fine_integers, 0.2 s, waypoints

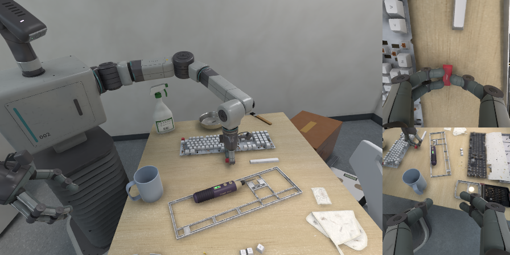R 562 -95 240, 32 54 -77, 86 -51 0, 51, tips 0 -35 145, 12 34 147, -12 34 146. L 623 446 12, -3 4 -100, 69 -72 -5, 8, tips 0 14 129, 12 -11 131, -12 -11 131. Camera 1000 -61 581, -65 55 -53, 69 71 -11
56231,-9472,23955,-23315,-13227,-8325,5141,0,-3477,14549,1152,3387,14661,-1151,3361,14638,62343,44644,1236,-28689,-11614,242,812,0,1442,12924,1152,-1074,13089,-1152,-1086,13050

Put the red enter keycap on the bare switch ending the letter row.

56209,-9473,23975,-23315,-13231,-8335,5167,0,-3502,14551,1152,3461,14665,-1151,3347,14643,62330,44597,2141,-28687,-11613,250,0,0,1088,12745,1152,-776,12960,-1151,-797,12914
